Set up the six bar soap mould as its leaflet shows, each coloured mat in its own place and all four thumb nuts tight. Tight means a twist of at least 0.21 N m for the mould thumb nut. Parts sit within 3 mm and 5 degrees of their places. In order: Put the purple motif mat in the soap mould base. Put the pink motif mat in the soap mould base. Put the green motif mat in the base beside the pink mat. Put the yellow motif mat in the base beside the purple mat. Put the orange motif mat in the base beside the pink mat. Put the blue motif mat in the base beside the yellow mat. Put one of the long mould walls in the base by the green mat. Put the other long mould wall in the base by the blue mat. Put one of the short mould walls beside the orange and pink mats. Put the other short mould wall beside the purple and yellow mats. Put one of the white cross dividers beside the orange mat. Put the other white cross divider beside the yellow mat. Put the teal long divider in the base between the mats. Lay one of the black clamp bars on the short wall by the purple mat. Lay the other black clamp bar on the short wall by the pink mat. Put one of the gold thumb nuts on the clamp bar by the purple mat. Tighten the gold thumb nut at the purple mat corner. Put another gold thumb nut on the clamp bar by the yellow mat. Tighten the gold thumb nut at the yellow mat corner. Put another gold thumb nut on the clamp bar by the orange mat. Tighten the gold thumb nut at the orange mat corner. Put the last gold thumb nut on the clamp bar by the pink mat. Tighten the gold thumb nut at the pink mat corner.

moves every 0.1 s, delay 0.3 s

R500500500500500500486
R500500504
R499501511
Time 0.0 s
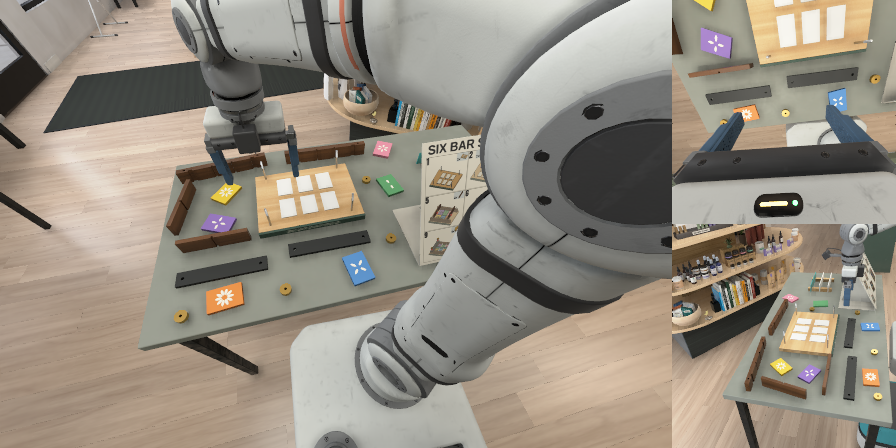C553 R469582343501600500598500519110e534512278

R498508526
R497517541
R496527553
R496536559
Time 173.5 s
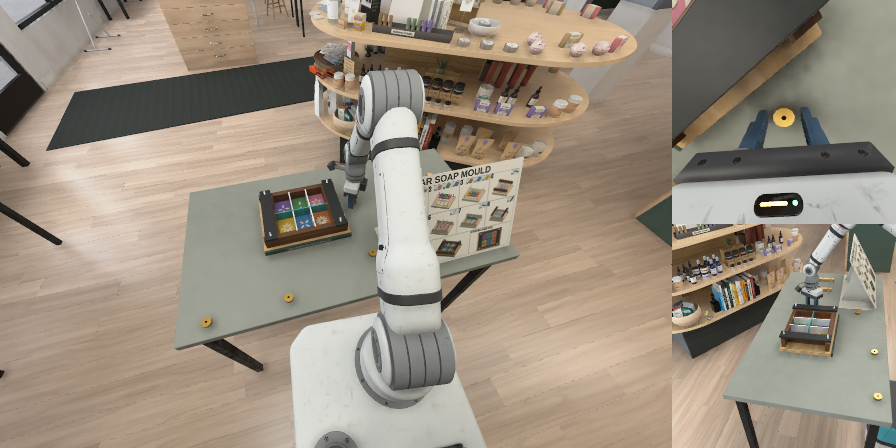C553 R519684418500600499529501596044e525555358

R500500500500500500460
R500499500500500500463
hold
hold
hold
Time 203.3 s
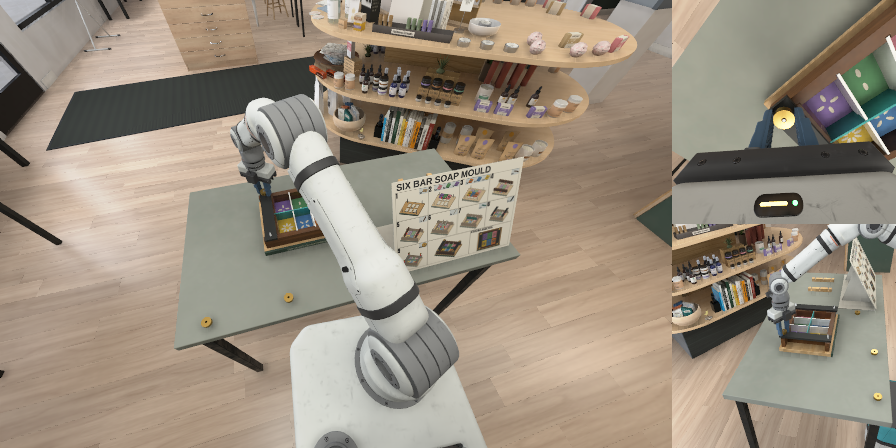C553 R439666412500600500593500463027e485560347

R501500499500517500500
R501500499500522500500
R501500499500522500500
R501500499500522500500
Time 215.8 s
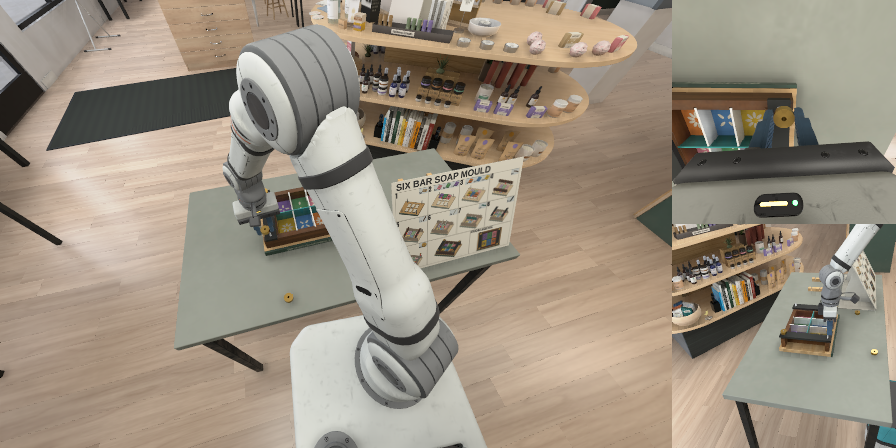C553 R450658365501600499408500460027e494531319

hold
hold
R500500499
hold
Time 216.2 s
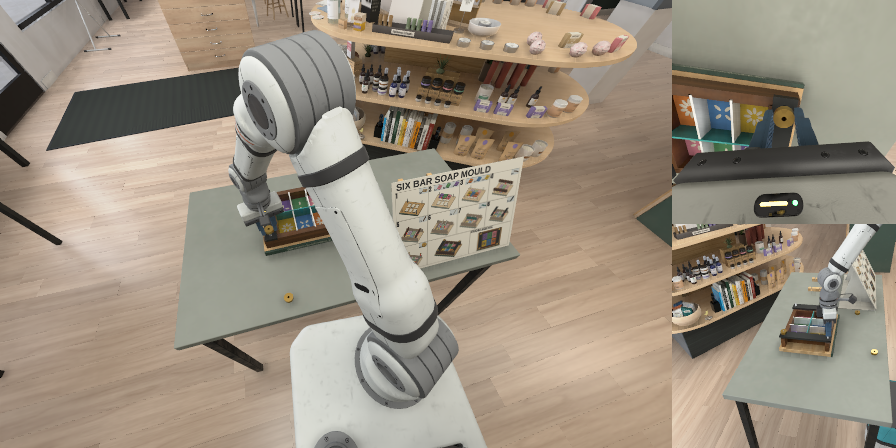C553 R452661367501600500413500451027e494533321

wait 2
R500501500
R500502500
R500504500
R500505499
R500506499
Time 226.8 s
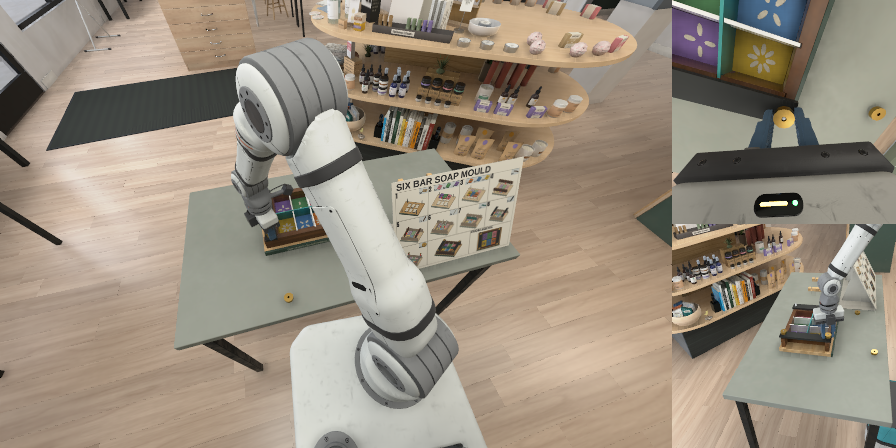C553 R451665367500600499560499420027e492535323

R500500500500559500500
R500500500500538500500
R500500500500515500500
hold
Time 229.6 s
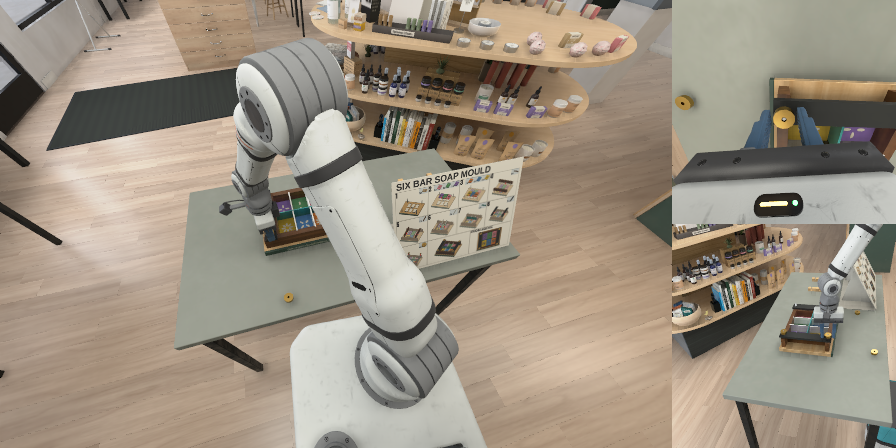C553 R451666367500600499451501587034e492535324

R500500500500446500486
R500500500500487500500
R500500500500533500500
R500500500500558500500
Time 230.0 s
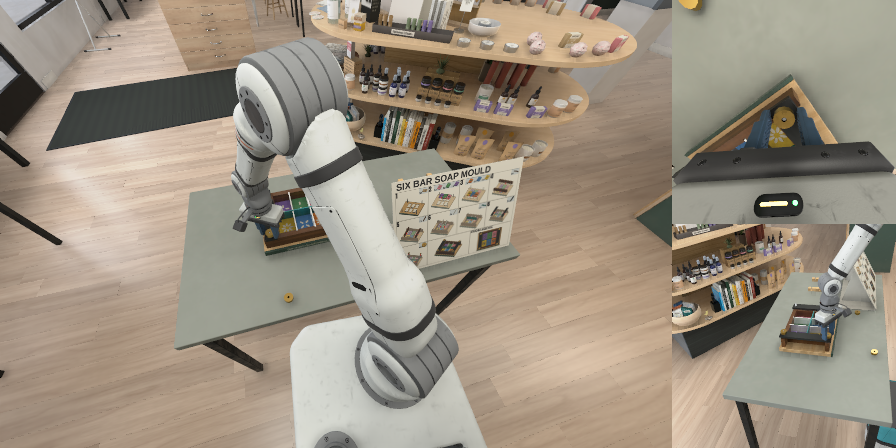C553 R451665367500600500401500517034e492535323

R500500500500563500500
R500500500500563500492
R500500500500563500500
R500500500500563500500
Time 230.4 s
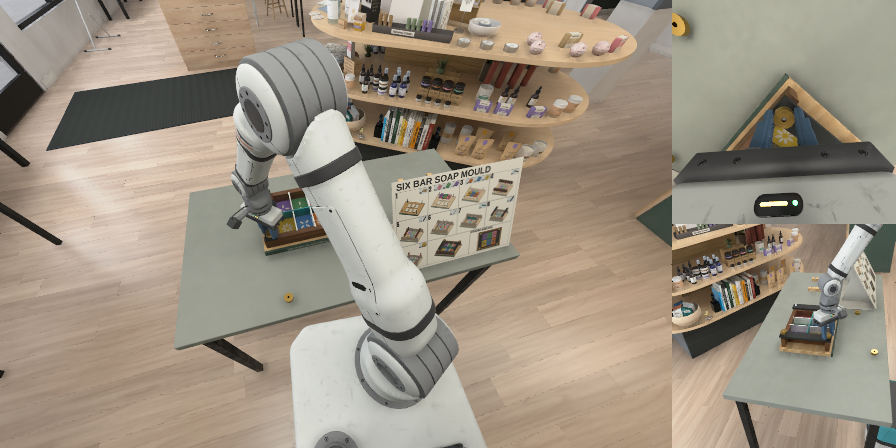C553 R451666367500600500418501557026e491535324

R500500500500563500500
R500500500500563500500
R500500500500563500500
R500500500500563500500
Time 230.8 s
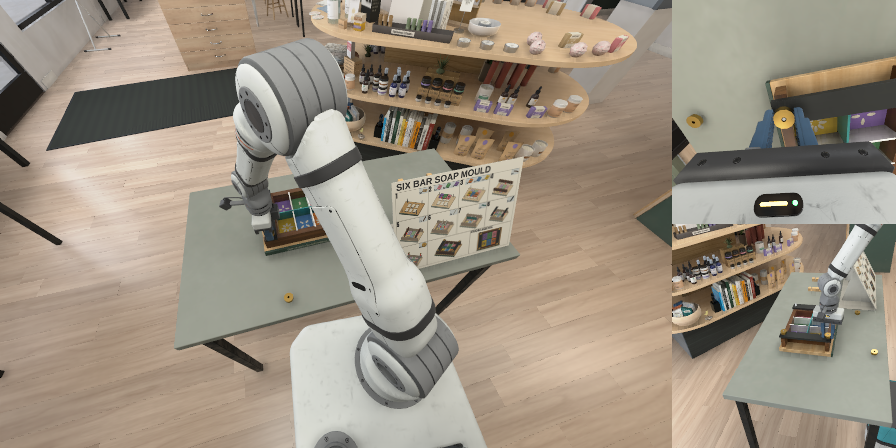C553 R451666367501600500493500600026e491535324

R500500500500562500500
R500500500500562500500
R500500500500563500500
R500500500500563500500
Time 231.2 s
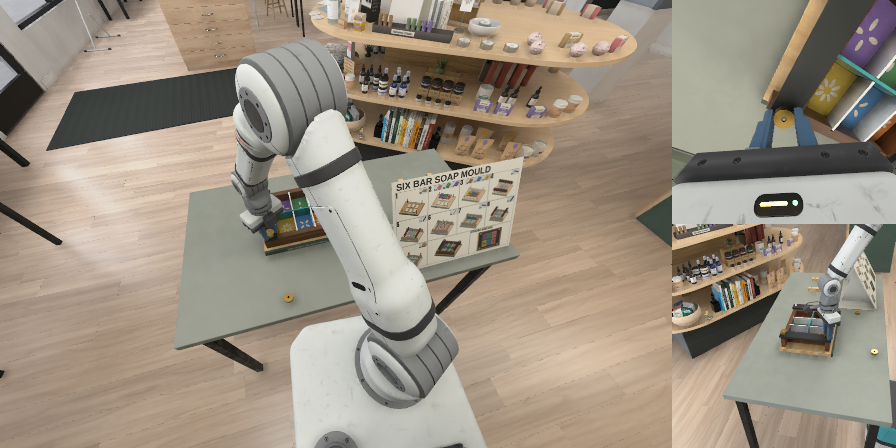C553 R451666367501600500574500567026e491535324

R500500500500563500500
R500500500500563500500
R500500500500563500500
R500500500500563500500
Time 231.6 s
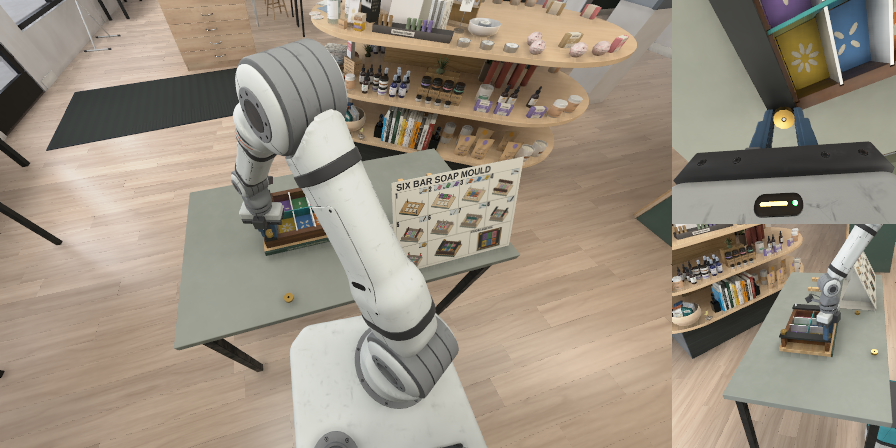C553 R451666367501600499599499485026e491535324

R500500500500563500500
R500500500500563500500
R500500500500563500500
R500500500500563500500
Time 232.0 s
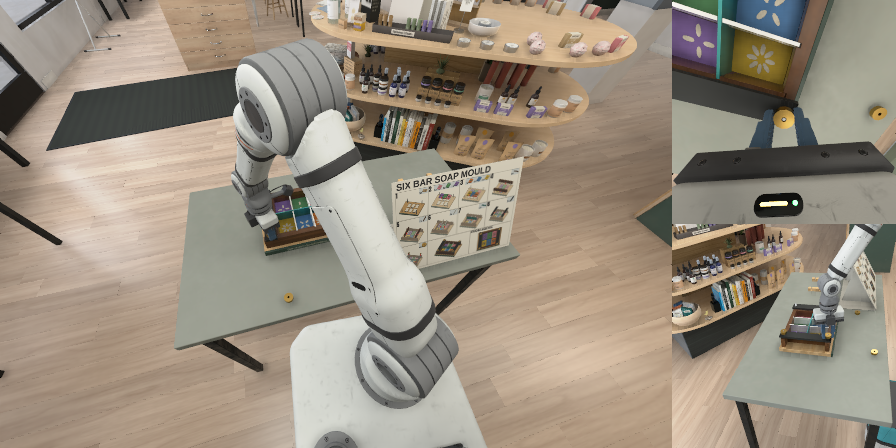C553 R451666367501600499550499413026e491535324

R500500500500559500500
R500500500500538500500
R500500500500515500500
hold
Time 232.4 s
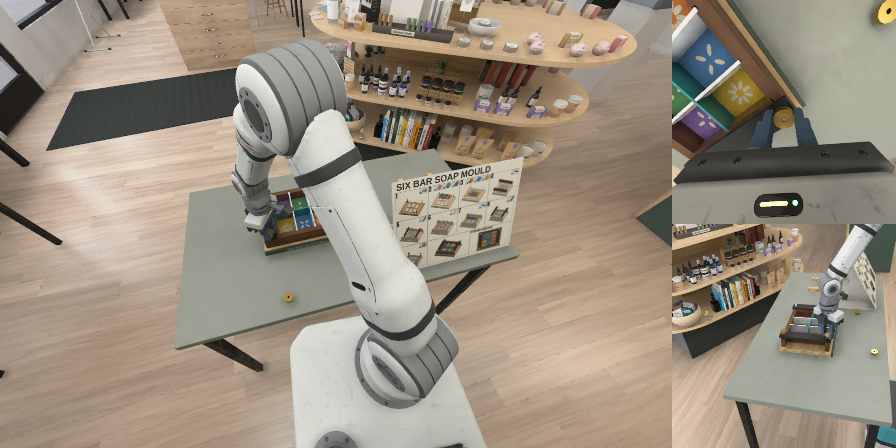C553 R451666367500600499464500407026e491535324

hold
R500500500500475500515
R500500500500450500508
R500500500500438500500
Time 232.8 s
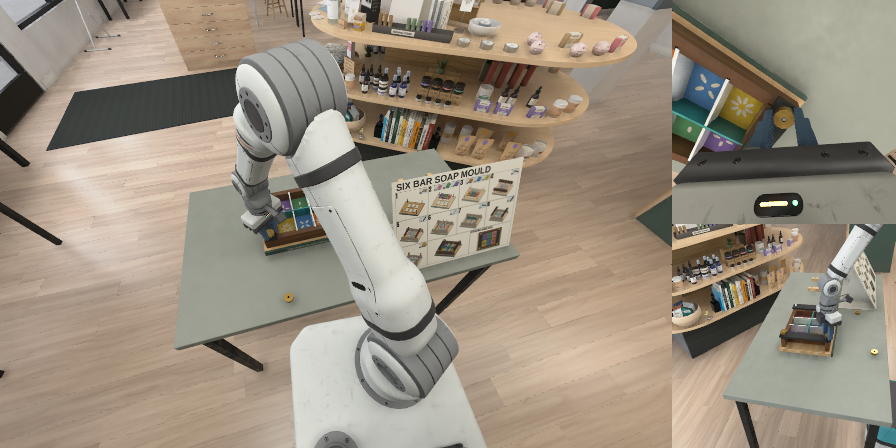C553 R451666367500600499443500418026e491535324

R500499500500438500500
R500499500500437500500
R500500500500437500500
R500500499500437500500
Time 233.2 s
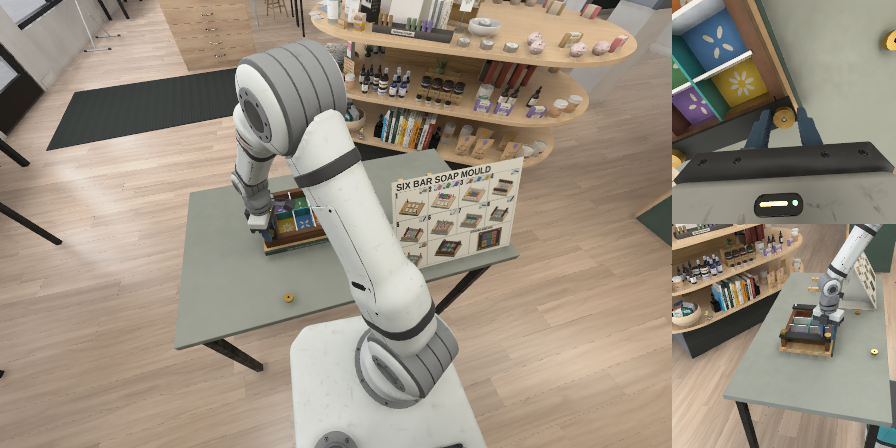C553 R451666367501600499507499400034e491535324

R501500499500437500500
R501500500500437500500
R500500500500437500500
R499500500500438500500
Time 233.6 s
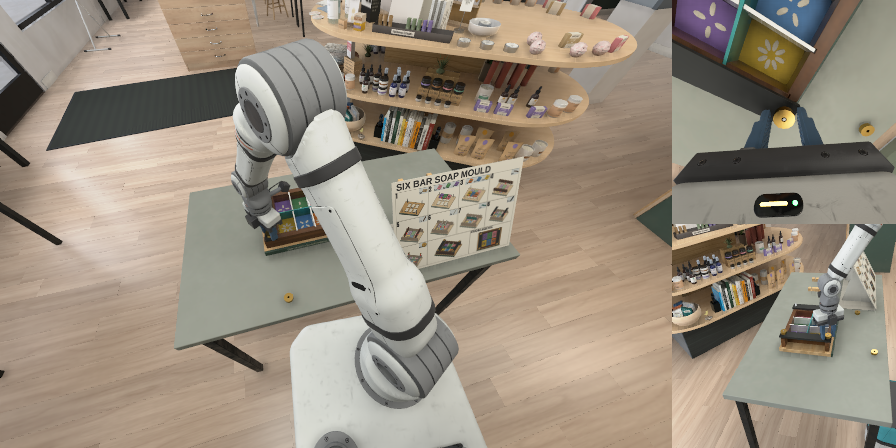C553 R451666367501600500582499443034e491535324

R500499500500438500500
R500499500500437500500
R500500500500437500500
R500500500500437500500
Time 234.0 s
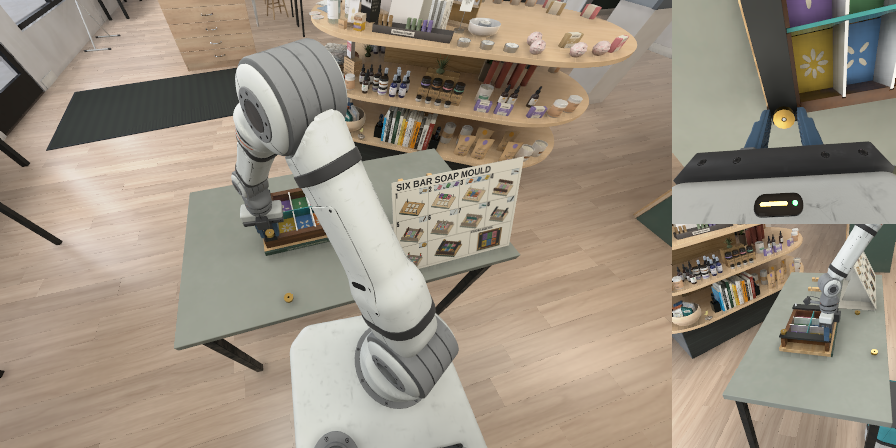C553 R451666367500600500596500528034e491535324

R500500500500437500500
R501500500501437500500
R500500500501437500500
R500500500500437500500
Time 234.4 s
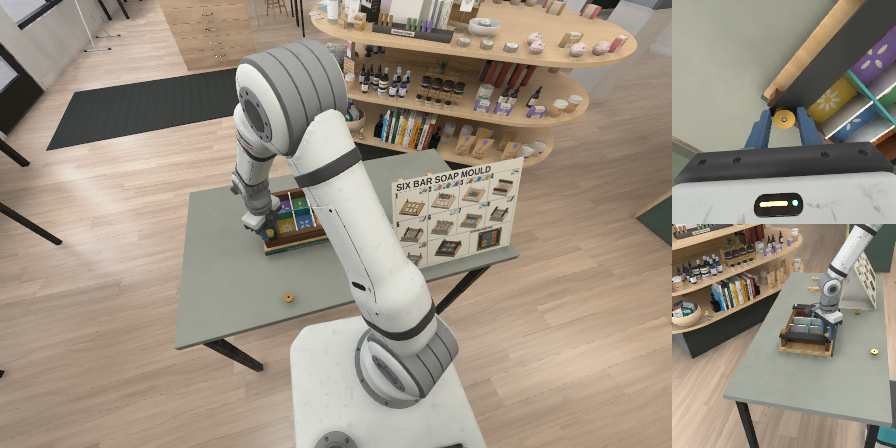C553 R451666367500600499538501593034e492535324

R500500500500437499500
R500500500500437500500
R500499499500437500500
R500499500500438500500
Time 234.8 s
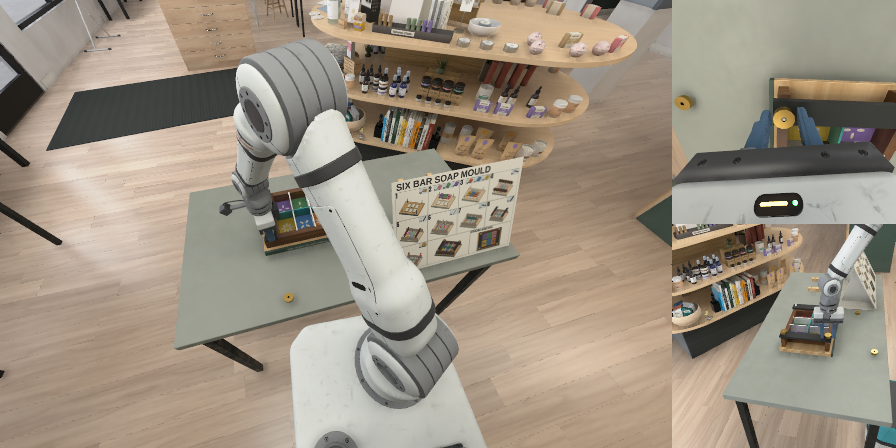C553 R451666367500600499461500592034e491535324

R500500500501446500486
R500500500500487500500
R501500500500532500500
R500500500500557500500
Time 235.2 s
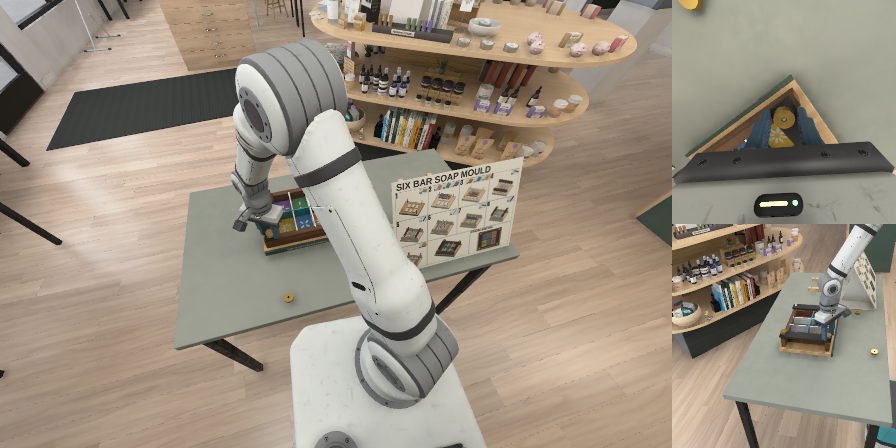C553 R451666367501600499402501517034e491535324

R500500500500563500500
R500500500500564500500
R500500500500563500490
R501500500500563500500
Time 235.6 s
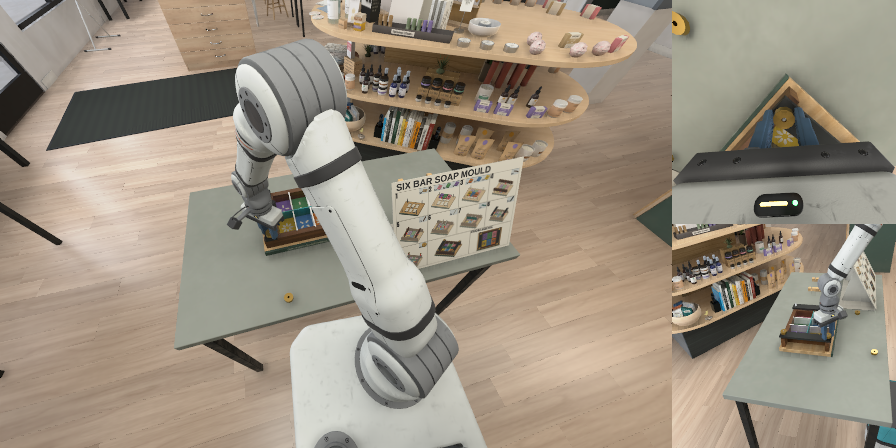C553 R451666367501600499417501556027e491535324

R501500500500563500500
R501500500500563500500
R501500500500563500500
R501500500500563500500
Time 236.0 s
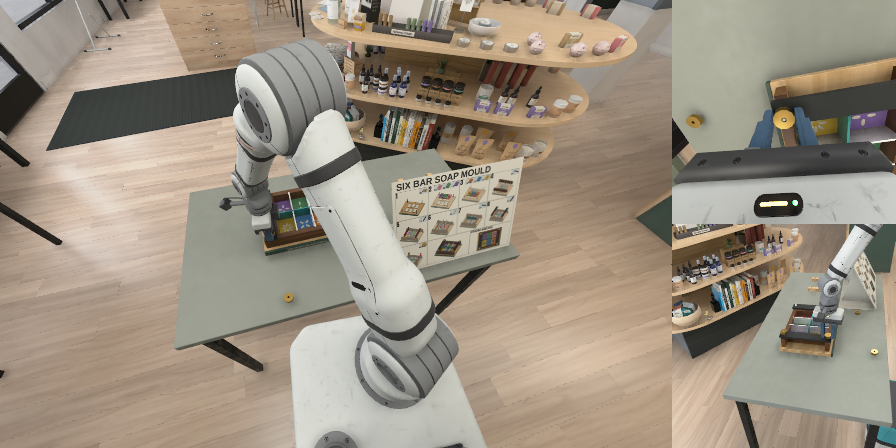C553 R451666367500600499493501600027e491535324

R501500500500563500500
R500500500500563500500
R500500500500563500500
R500500500500563500500
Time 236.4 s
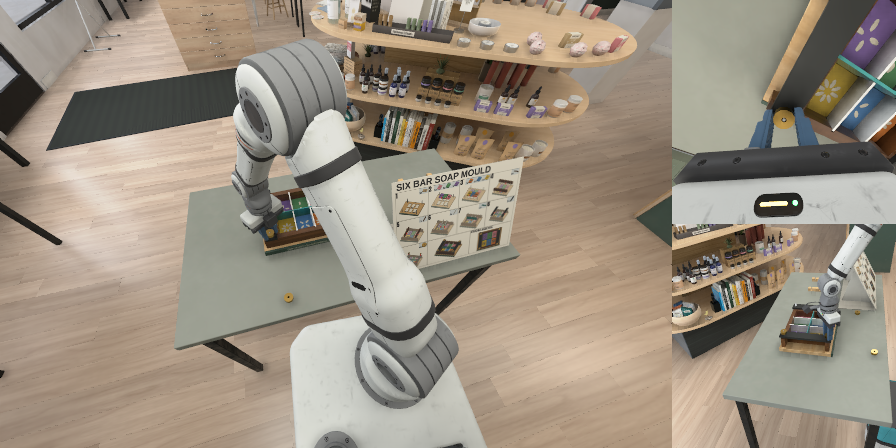C553 R452666367500600499574500568027e491535324

R500500500500563500500
R500500500500563500500
R500500500500563500500
R500500500500563500500
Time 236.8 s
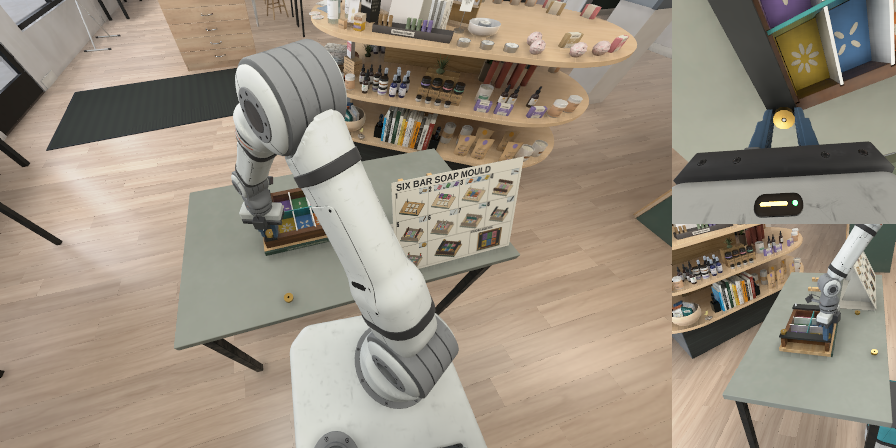C553 R451666367500600500599499484027e491535324

R500500500500563500500
R500500500500563500500
R500500500500562500500
R500500500500562500500
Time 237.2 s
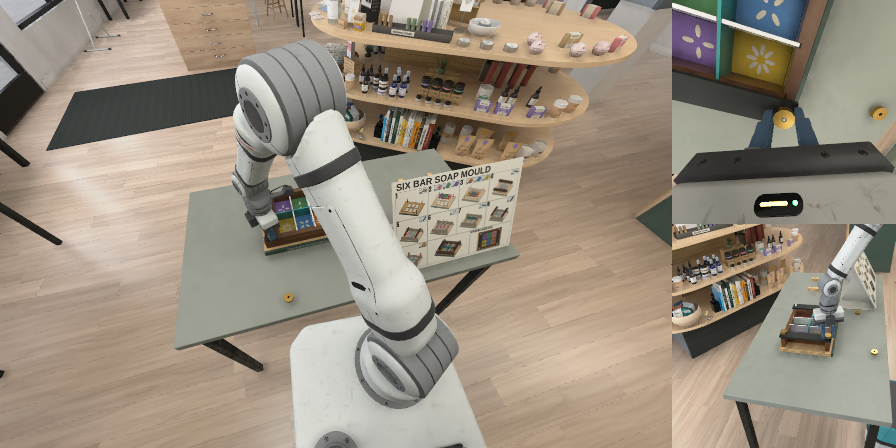C553 R451666367500600500550499413027e491535324

R500500500500559500500
R500500500500539500500
hold
hold
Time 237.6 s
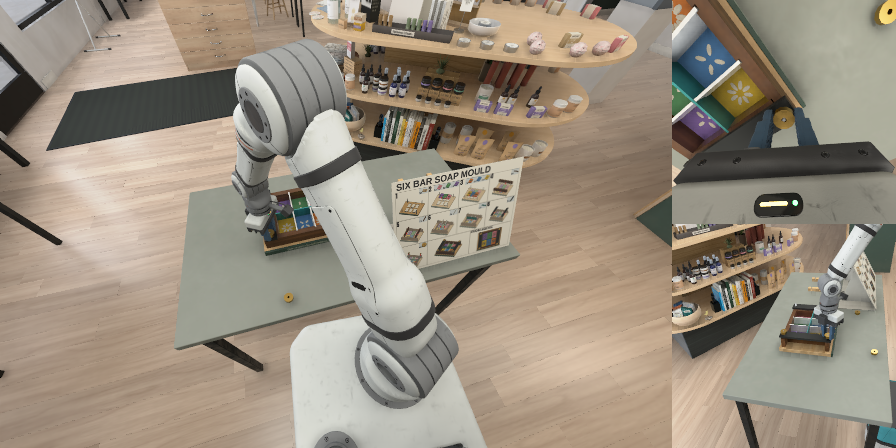C553 R452666367501600500474500403027e491535324

hold
R500500500500477500514
R500500500500454500507
R500500500500442500500
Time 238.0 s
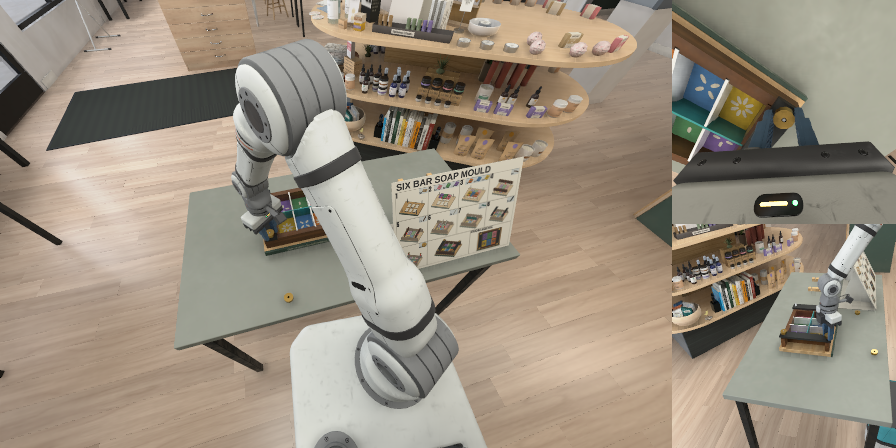C553 R452666367501600500443500418027e491535324

R500500500500441500500
R500500500500441500500
R500500500500442500500
R500500500500442500500
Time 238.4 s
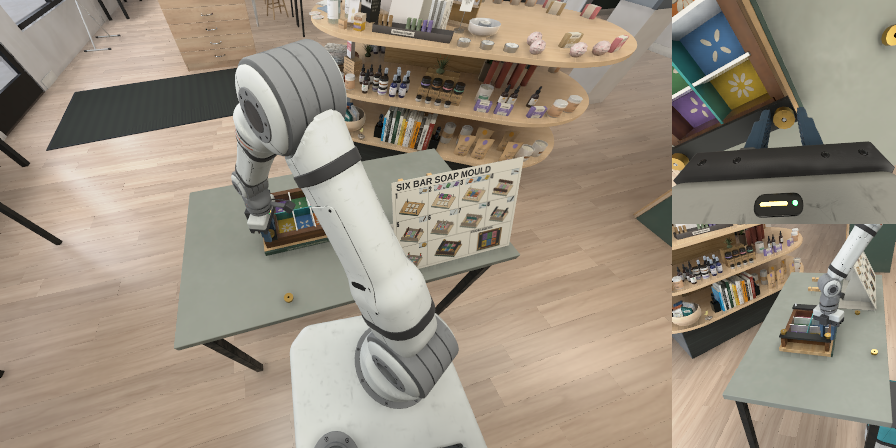C553 R451666367501600500502500400034e491535324

R500499500500442500500
R500499500500441500500
R500500500500441500500
R500500499500442500500
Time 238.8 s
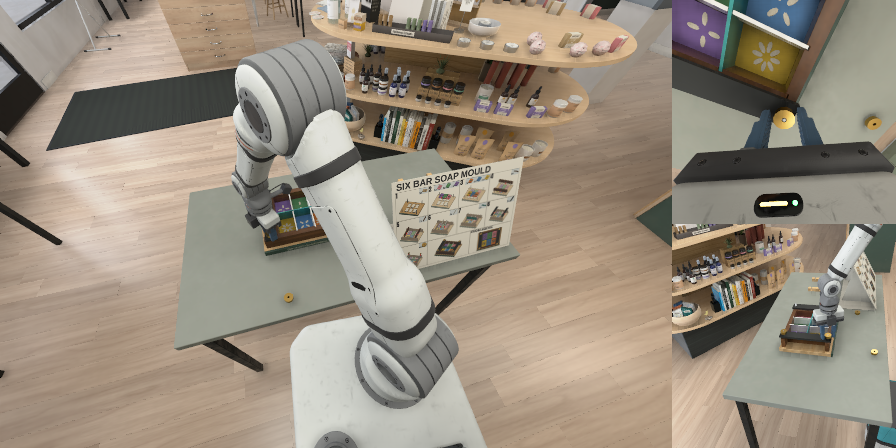C553 R451666367500600500575499434034e491535324

R500500499500442500500
R500499500500441500500
R500500500500441500500
R500500500500442500500
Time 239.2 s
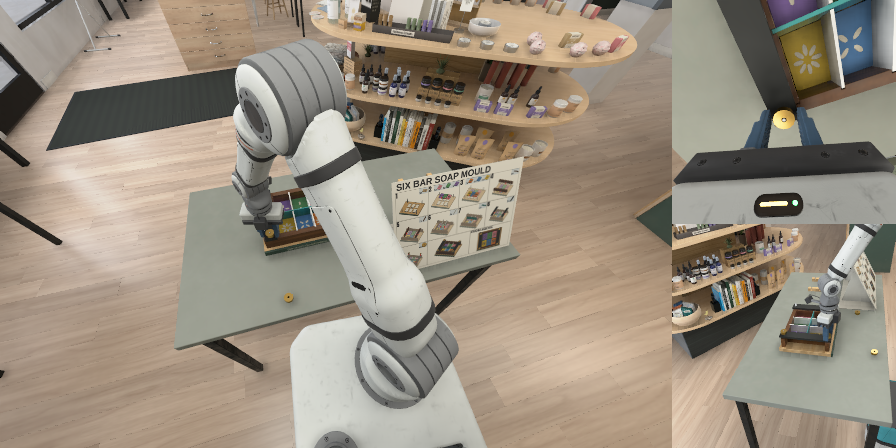C553 R451666367500600500600500501034e491535324

R501500500500442500500
R501500500501441500500
R500500500501441500500
R500500500500442499500
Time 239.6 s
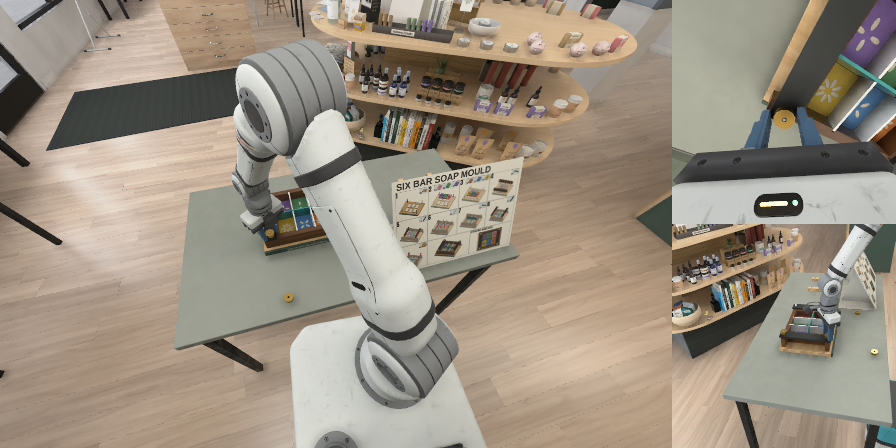C553 R451666367500600499558501581034e491535324

R500499500500442499500
R500500500500441500500
R500500500500441500500
R500500500500442500500
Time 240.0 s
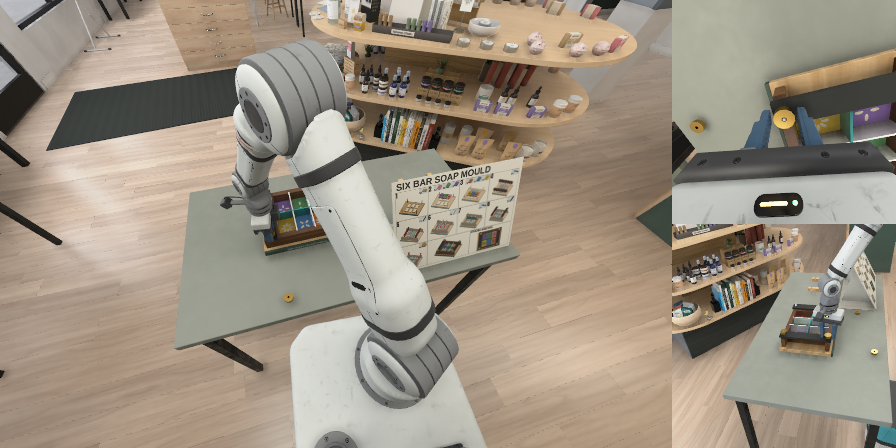C553 R452666367501600499479501598034e491535324

R500499500500442500500
R500499499500442500500
R500500500500441500500
R500500500500441500500
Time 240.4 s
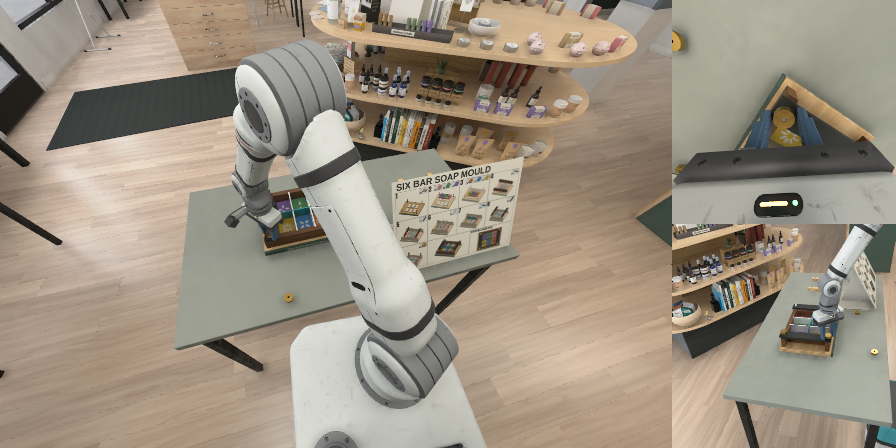C553 R452666367501600499419501558034e491535324

R500500500500449500482
R500500500500489500500
R500500500500533500500
R500500500500557500500
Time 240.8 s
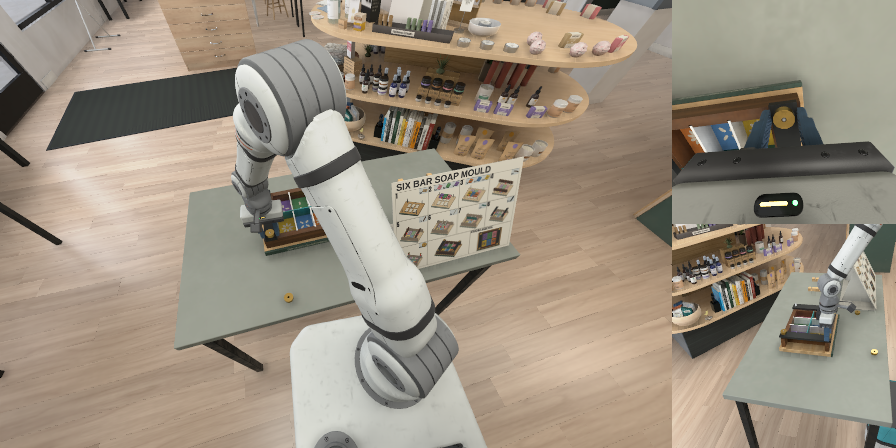C553 R452666367501600500405501469034e491535324

R500500500500561500500
R500500500500561500500
R500500500500562500500
R500500500500562500500
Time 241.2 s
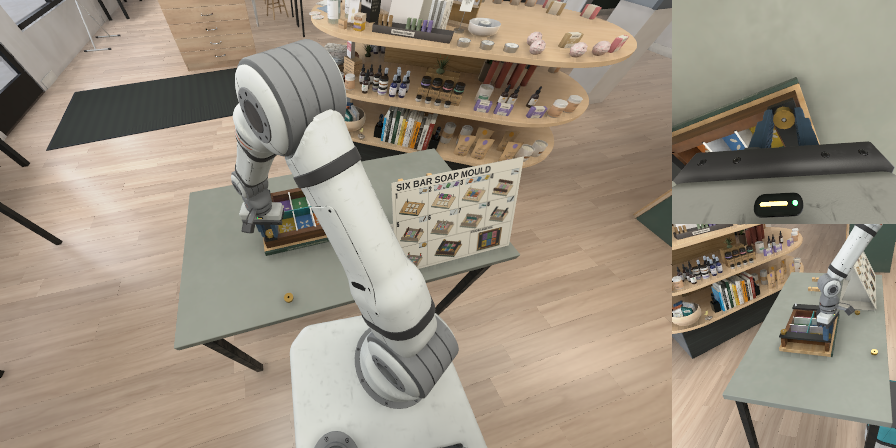C553 R451666367501600499401501512027e491535324

R500500500500562500500
R500500500500561500500
R501500500500561500500
R501500500500561500500
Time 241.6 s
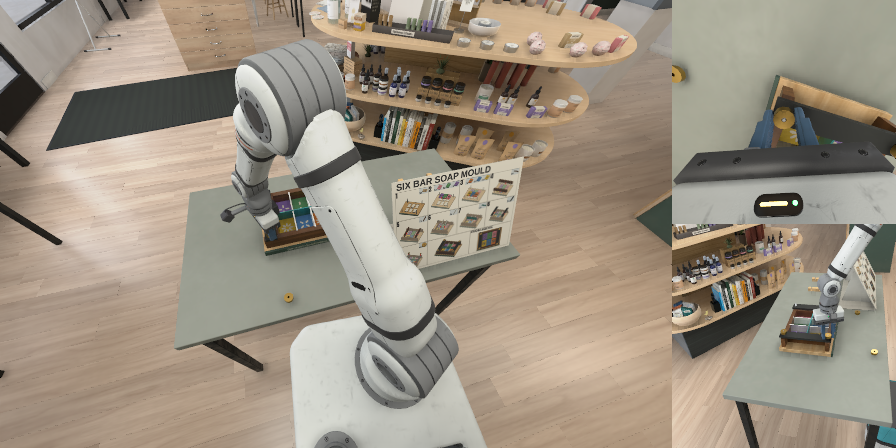C553 R451666367501600499446501584027e491535324

R501500500500562500500
R501500500500562500500
R501500500500562500500
R500500500500561500500
